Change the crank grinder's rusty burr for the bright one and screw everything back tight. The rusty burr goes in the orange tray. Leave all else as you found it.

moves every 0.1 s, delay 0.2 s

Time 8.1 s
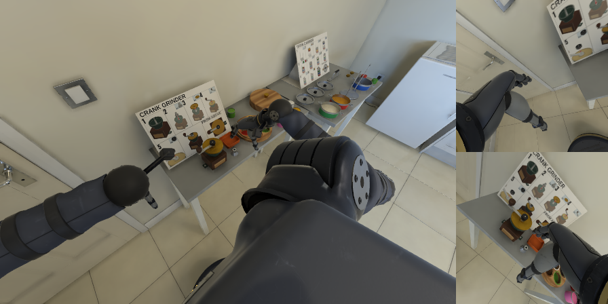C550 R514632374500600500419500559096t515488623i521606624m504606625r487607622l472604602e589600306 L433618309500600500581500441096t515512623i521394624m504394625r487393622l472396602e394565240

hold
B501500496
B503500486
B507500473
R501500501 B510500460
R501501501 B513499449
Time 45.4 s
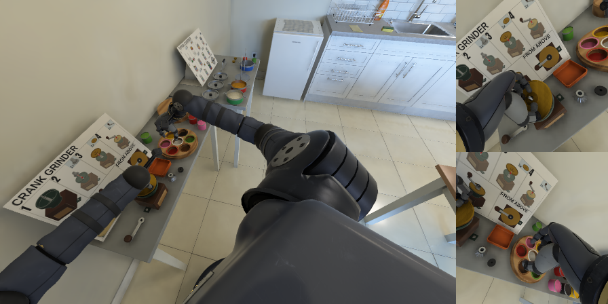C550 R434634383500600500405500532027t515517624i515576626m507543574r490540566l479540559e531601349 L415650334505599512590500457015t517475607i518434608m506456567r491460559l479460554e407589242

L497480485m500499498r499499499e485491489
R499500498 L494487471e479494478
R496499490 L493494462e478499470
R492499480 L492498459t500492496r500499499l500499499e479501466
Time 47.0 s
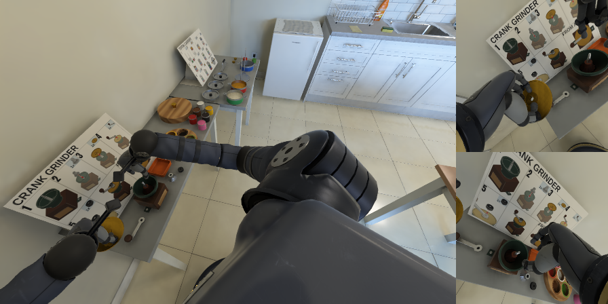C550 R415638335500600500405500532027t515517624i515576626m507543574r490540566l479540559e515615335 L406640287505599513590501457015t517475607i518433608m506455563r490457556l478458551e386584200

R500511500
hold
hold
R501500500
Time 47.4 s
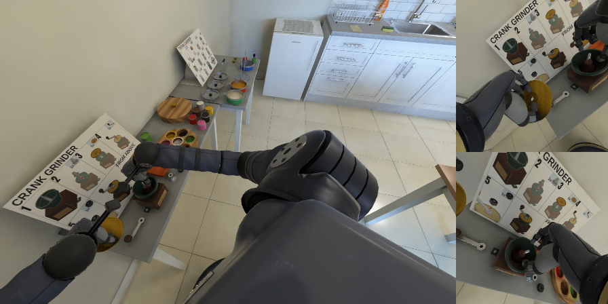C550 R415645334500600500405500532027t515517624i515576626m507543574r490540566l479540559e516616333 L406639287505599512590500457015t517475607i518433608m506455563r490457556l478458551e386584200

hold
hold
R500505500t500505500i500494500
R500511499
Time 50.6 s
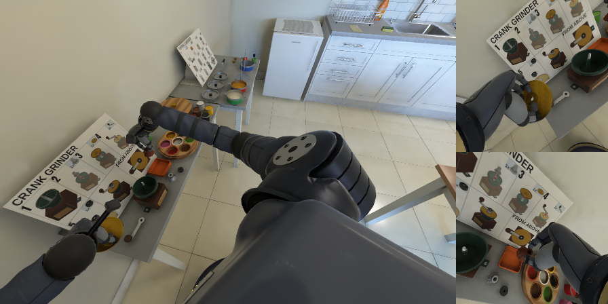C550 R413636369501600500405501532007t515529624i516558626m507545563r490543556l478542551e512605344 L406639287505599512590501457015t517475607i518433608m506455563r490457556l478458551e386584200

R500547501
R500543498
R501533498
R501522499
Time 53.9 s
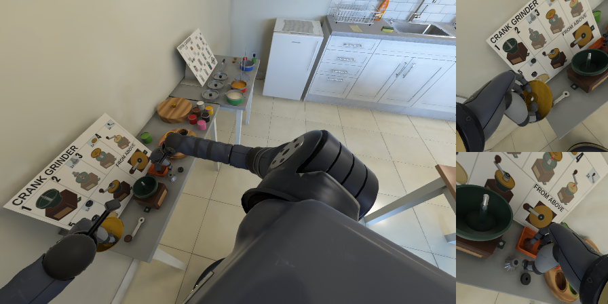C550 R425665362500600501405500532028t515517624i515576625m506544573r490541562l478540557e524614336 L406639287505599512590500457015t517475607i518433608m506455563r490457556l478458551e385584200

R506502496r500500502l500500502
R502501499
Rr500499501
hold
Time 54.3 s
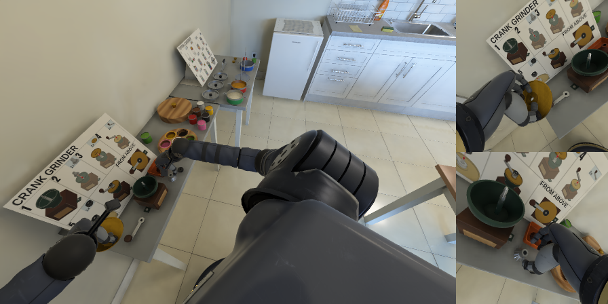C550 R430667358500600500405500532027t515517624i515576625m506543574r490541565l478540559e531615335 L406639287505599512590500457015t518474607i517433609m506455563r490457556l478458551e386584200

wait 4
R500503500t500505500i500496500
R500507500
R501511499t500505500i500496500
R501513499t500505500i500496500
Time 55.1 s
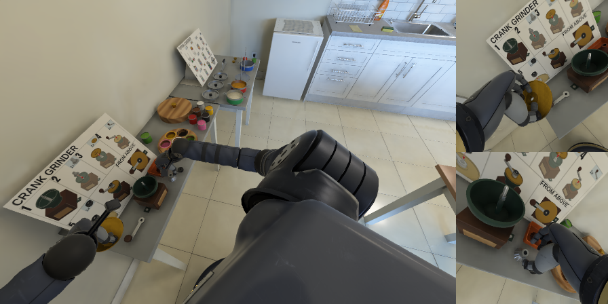C550 R430668358500600500405500532023t515521624i515573625m506543574r490540566l478540560e531616335 L406639287505599512590500457015t518474607i517433609m506455563r490457556l478458551e386584200

R500511500t500504500i500496500
R500507500t500504500i500496500
R500503499t500505500i500496500 Lt499493496i502510495
Ri500496500
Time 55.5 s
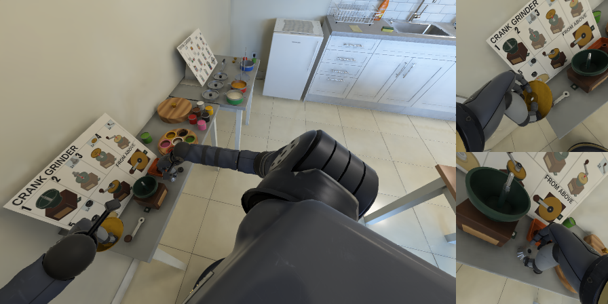C550 R430673358500600500405500532016t515525625i515569625m506543574r490540566l478540560e531617334 L406639287505599512590500457015t518474607i517433609m506455563r490457556l478458551e386584200

Rt500505500i500496500
Rt500504500i500496500
Rt500504500i500496500
Rt500500499i500496500
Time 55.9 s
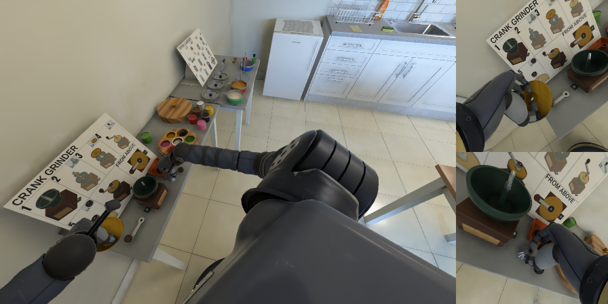C550 R430673358500600500405500532008t515531625i516565625m506543574r490540566l478540560e531617333 L406639287505599512590500457015t518474607i518433609m506455563r490457556l478458551e386584200

Rt500503499i500498499
Rt501509498i501493498m500500498r500500499l501500499
Rt501514496i501489496m500500497r500500497l501500497
Rt501515495i502488496m500500497
R500499500i502487496m500500497r500500497
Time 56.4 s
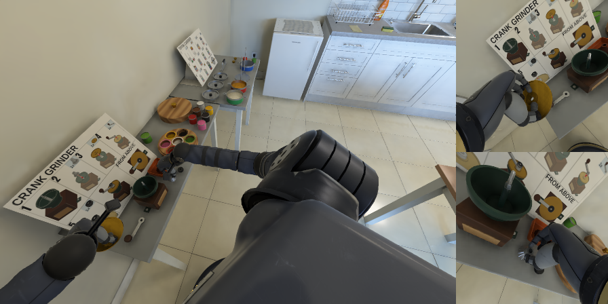C550 R430673358500600500405500532005t516533624i516563625m506544573r490540565l479540558e531617333 L406639287505599512590500457015t518474607i518433609m506455563r490457556l478458551e386584200

R500494500m500500497r500500497l500500498
R500487500t501513496m500500497l500500498
R500476500m500500497r500500497l500500498
R500466500m500500497r500500497l501501498
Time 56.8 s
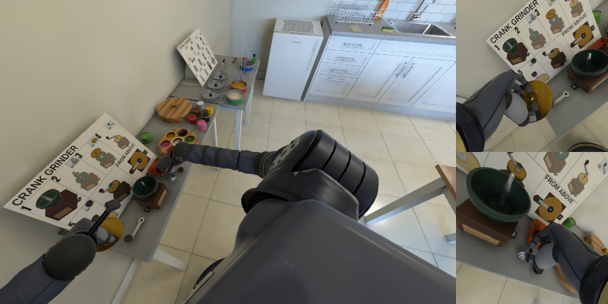C550 R430671358500600500405500532005t515534624i516563625m506544570r490540561l479540556e531616334 L406639287505599512590500457015t518474607i518433609m506455563r490457556l478458551e386584200

R500457501t501514496i502485495m500500497l500501498
R500451500m500500497r500501498l500501498
R500449499m500500497l500501498
R498451497m500501498
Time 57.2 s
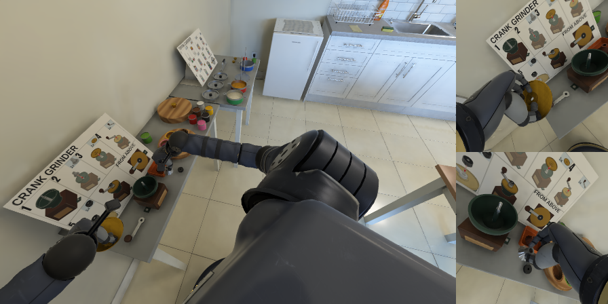C550 R430653358500600500405500532005t515533624i516562625m506544565r490540558l479541553e532612339 L406639287505599512590500457015t518474607i518433609m506455563r490457556l478458551e386584200

R492459488t502515495m500501498r499501499
R485469476
R479482466
R476493462r500502499
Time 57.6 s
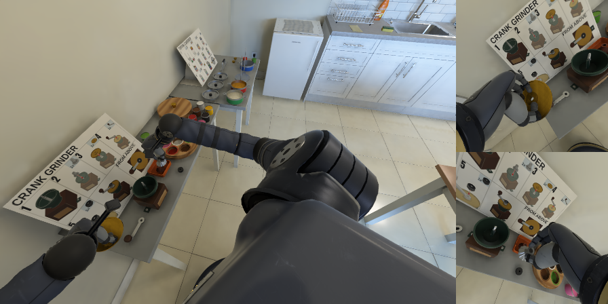C550 R426634352500600500405500532005t515533624i516562625m506545563r490541557l479541552e526609342 L406639287505599512590500457015t518474607i518433609m506455563r490457556l478458551e385584199

R476499463
R479501468
R486506479
R494510489
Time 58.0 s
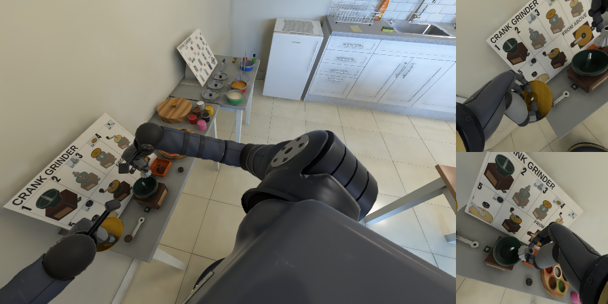C550 R418633339500600500405500532005t515533624i516562625m506545562r490543556l479541551e517612338 L406639287505599512590500457015t518474607i518433609m506455563r490457556l478458551e386584200

R499507496
R500502499
hold
hold
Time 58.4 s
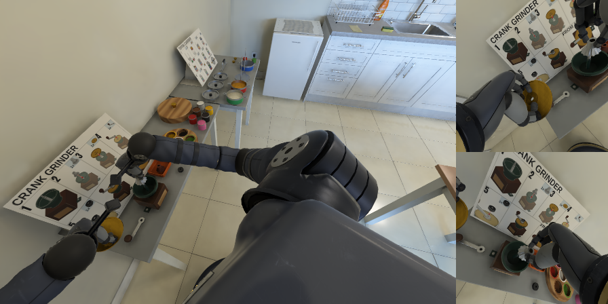C550 R415636334500600500405500532005t515533624i516562625m506545562r490543556l479541551e513614335 L406639287505599512590500457015t518474607i518433609m506455563r490457556l478458551e386584200

R500503499
R501507498
R501509498
R500510499
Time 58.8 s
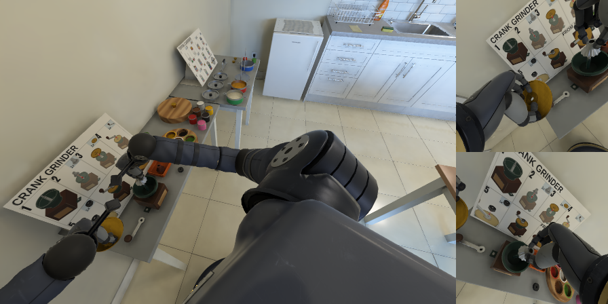C550 R415638334500600500405500532005t515533624i516562625m506545562r490543556l479541551e514615334 L406639287505599512590500457015t518474607i518433609m506455563r490457556l478458551e386584200

R500512500
R500514500
R500516500
R500517500
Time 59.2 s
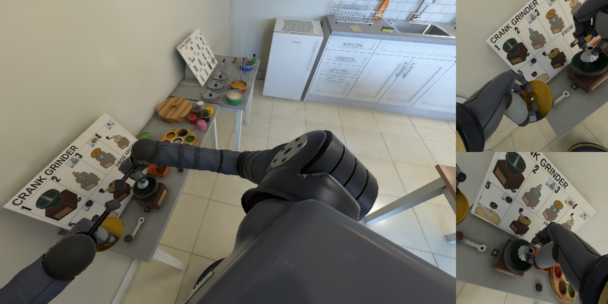C550 R415643333500600500405500532005t515533624i516562625m506545562r490543556l479541551e515616333 L406639287505599512590500457015t518474607i518433609m506455563r490457556l478458551e386584200

R500517500
R500517500
R500515500
R500513500
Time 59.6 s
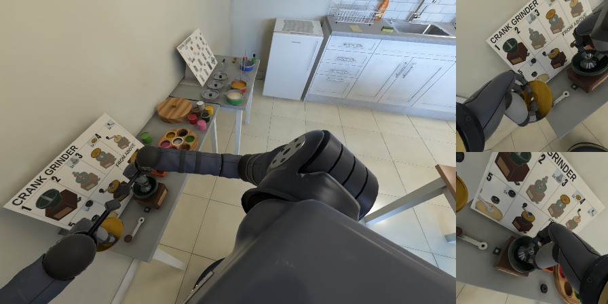C550 R415651333500600500405500532005t515533624i516562625m506545562r490543556l479541551e516618331 L406639287505599512590501457015t518474607i518433609m506455563r490457556l478458551e385584200

R500508500
hold
hold
Rt502511497i501490497
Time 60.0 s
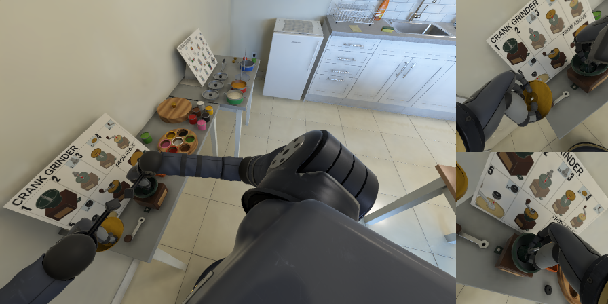C550 R415654333500600500405500532005t515533624i516562625m506545562r490543556l479541551e517618330 L406639287505599512590500457015t518474607i518433609m506455563r490457556l478458551e385584200

Rt500504499i500496499
R500499500t500499500i500501500
R500497500t500498500i501502500
R500489500t500497500i501503500
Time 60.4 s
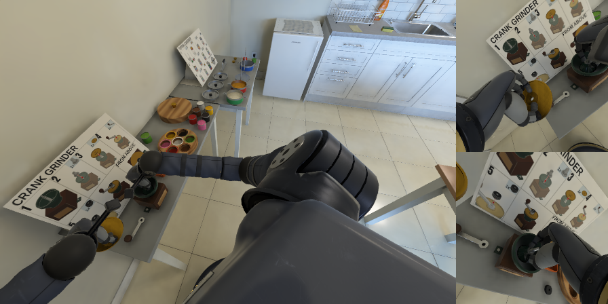C550 R415654333500600500405500532006t516532624i515563625m506545562r490543556l479541551e517618330 L406639287505599512590500457015t518474607i518433609m506455563r490457556l478458551e386584200

R500481500t500496500i500504500
R500473500t499487500i499512500m500499505r500498503l500499502
R501468501t500485500i499513500m500499506r500498506l500498505 L500500501
R504466508m500501507r500500505l500499504 L502500508t499493497i501511494
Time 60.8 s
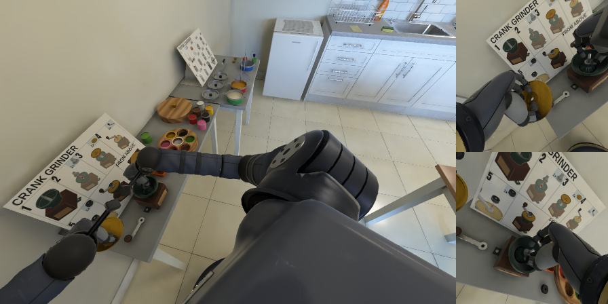C550 R415647333500600500405500532016t515526625i516569625m506544563r490542557l478541552e516617332 L406639287505599512590500457015t518474607i518433609m506455563r490457556l478458551e386584200

R507468518m500500506r500500503 L504499517e502500518
R513480532t500498500m500500505r500500502l500500502 L506499528e504499528
R518494544m500499504r500500502 L507500537
R519500549r500500502 L508500541
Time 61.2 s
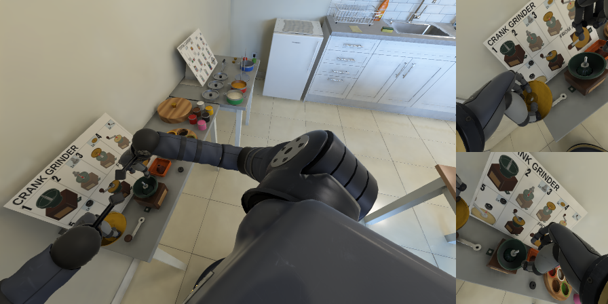C550 R418634342500600500405500532032t515514624i515579625m506544572r490541562l478540556e517612338 L407639294506599512590500457015t517475607i517434608m506455563r490457556l478458551e387584208

R519501548r500500502l500500502 L509499541
R519501547 L508499540e514499537
R519500546r500500502l501500501 L507499540e515497536
R518500544r500499501l501500501 L508499540e518498535
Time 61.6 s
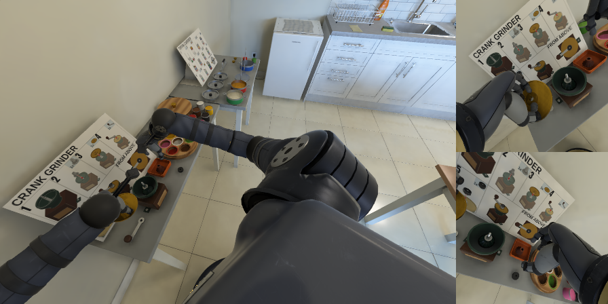C550 R426634363500600499405500532032t515514624i515579625m506544574r490541564l478540559e525607344 L410640312506599512590500457015t517475607i517434608m506455563r490457556l478458551e392585224

R516500541r500499501l501499501 L509500540e520499533
R513500531 L507501536e520500529
R508500519 L505504529e518500524
R503500508 L503509517e513502514
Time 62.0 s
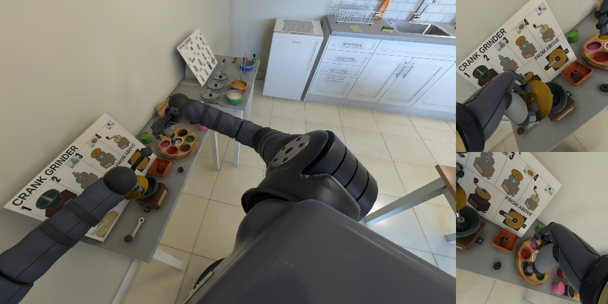C550 R433635380500600499405500532032t515514624i515579625m506544574r490540566l479539560e530602348 L414640329506599512590500457015t517475607i517434608m506455563r490457556l478458551e401585238

L501511506e507504505
L500507500
L500502500
R501500500
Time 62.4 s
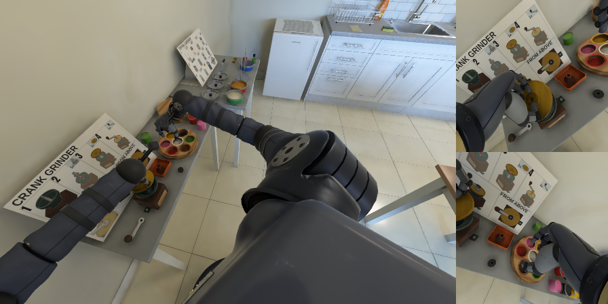C550 R434635383500600499405500532032t515514624i515579625m506544574r490540566l479539560e530602349 L415644334506599512590500457015t517475607i517434608m506455563r490457556l478458551e405586243

R501500500
hold
L500501499
L500504499
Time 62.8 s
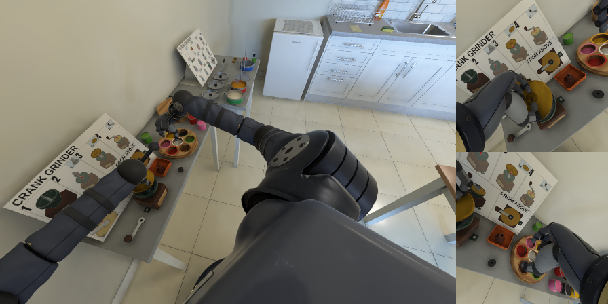C550 R434635383500600500405500532032t515514624i515579625m506544574r490540566l479539560e530602348 L415644335505599512590500457015t517475607i517434608m506455563r490457556l478458551e405586243

L500505499
L500504500
L500504500
L500505499
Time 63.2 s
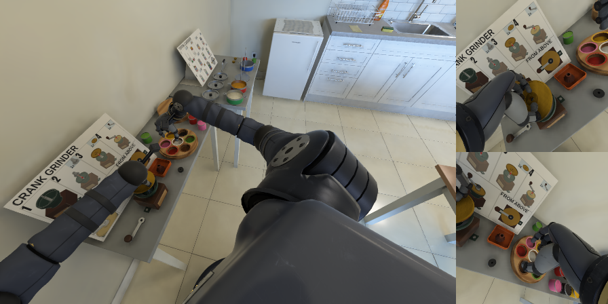C550 R434635383500600500405500532032t515514624i515579625m506544574r490540566l479539560e530602349 L415646335506599512590500457015t517475607i517434608m506455563r490457556l478458551e405587243

L500505499
L500505500t499492496i502510496
L500505500
L500504500
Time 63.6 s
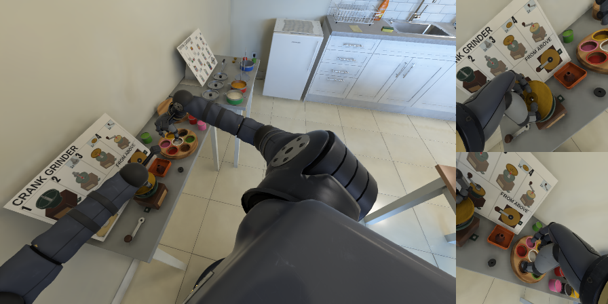C550 R434635383500600500405500532032t515514624i515579625m506544574r490540566l479539560e530602349 L415648334505599512590500457015t517475607i517434608m506455563r490457556l478458551e406588242

L500504499
L501505499
L500505500
L500504500
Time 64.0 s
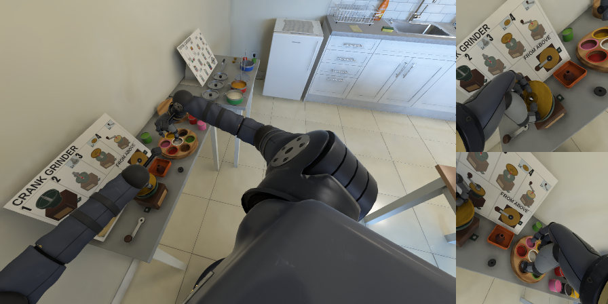C550 R434635383500600500405500532032t515514624i515579625m506544574r490540566l479539560e530602349 L415651334505599512590500457015t516475607i518434609m506455563r490457556l478458551e407589242

L500504500
L500505500
L500505499
L500504499
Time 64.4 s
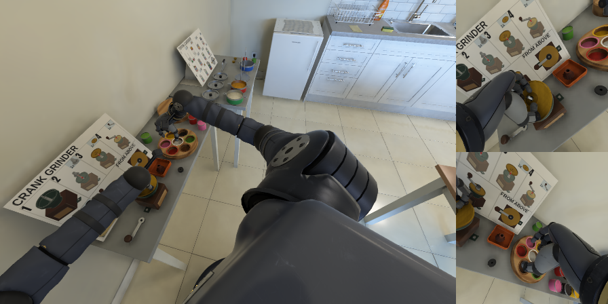C550 R434635383500600500405500532032t515514624i515579625m506544574r490540566l479539560e530602349 L415653335506599512590500457015t516475607i518434609m506455563r490457556l478458551e407590242

hold
hold
Lt500494497i501508496
L500499500t500498499i500503499
Lt500501500i500499500
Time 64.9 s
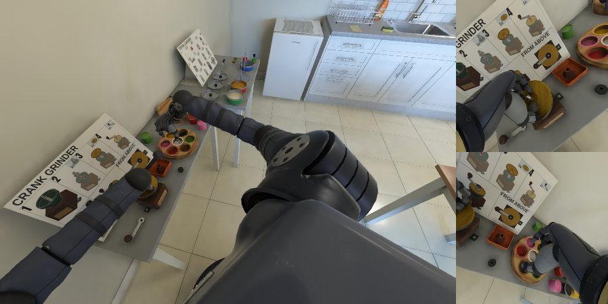C550 R434635383500600500405500532032t515514624i515579625m506544574r490540566l479539560e530602349 L415654334505599512590500457015t516475607i518433609m506455563r490457556l478458551e408591242

L500497500t500502500i500498500
L500492500t500504500i500496500
L500487499t499507500i499491500m500501503r500501502l500501502
L500482499t499507500i499491499m500501507r500501504l500501503e493490501
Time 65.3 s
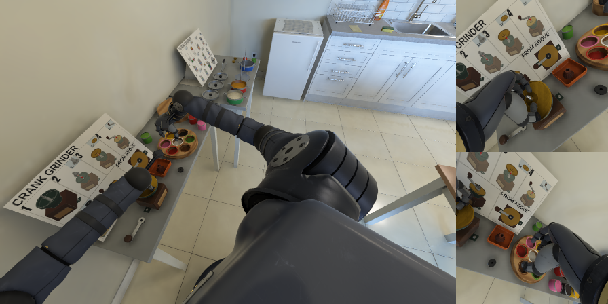C550 R434635383500600500405500532032t515514624i515579625m506544574r490540566l479539560e530602349 L415653335505599512590500457018t516477607i517431609m506455563r490457556l478458551e408590242

L500479500m500502507r500503505l501502506e493488502
L500481500t500502500m500500506r500501506l500501504
L500487500m500500504
L500493500m500499503r500499503l500500502
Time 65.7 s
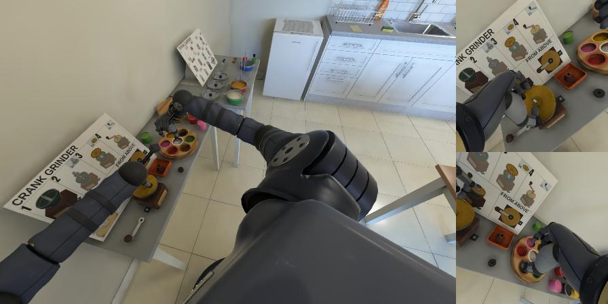C550 R434634383500600500405500532032t515514624i515579625m506544574r490540566l479539560e530602349 L415644334505599512590501457028t516483607i516423608m506457571r490460562l478460556e405586242

Lr500500502
Lm500500501r500500502
Lm500500501l500500501
hold
Lt501502503i500497505m500500504
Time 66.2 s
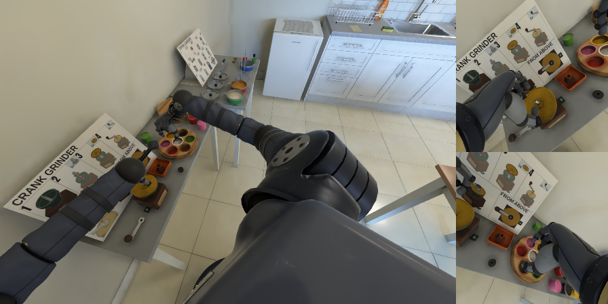C550 R434634383500600500405500532032t515514624i515579625m506544574r490540566l479539560e530602349 L415642334505599512590500457029t516483607i516422608m506456574r490459566l478460558e404585243

Lt502509512i501488514m499496522l501500501
Lt502518516i502478516m498473543
Lt499524512i504477510m499448545
Lt500519505i506489503m501445527l500501501
Lt498511500i505495500m502463507
